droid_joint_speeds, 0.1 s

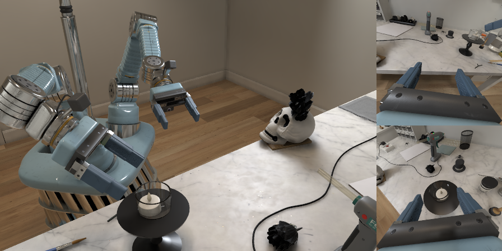R joints 60 13 -2 48 40 76 114, 423 -690 177, 81 -1 -59, -1 -100 0, 85. L joints -49 35 14 93 -101 15 -92, 444 -336 105, 55 -77 -34, -81 -58 0, 84. Torso joints 255. Camera 634 -1157 547, -18 86 -48, 98 19 -3

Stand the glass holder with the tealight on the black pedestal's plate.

[0.11, 0.05, -0.04, -0.36, 0.07, 0.32, 0.12, 0.10, 0.00, 0.00, 0.00, 0.00, 0.00, 0.00, 0.00, 0.11, 0.000]
